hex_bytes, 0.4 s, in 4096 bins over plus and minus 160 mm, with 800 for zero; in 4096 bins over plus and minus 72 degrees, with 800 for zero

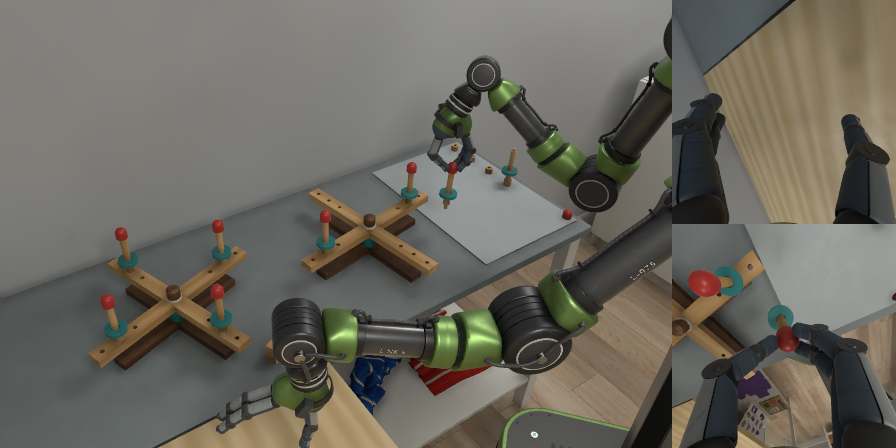R 280 820 1277, 10 99 3, 97 -10 24, 14, tips 0 -14 142, 12 17 146, -12 17 146. L -108 898 601, -53 85 -6, 84 53 9, 126, tips 0 75 145, 12 -74 147, -12 -74 147. Base. Camera 1033, 0 62 79, 100 -1 0

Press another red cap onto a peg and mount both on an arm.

43B3FD79C80280F73BFFF8008008008008008008007F97F27FC800803800800800000800800800800800800800800800800800800
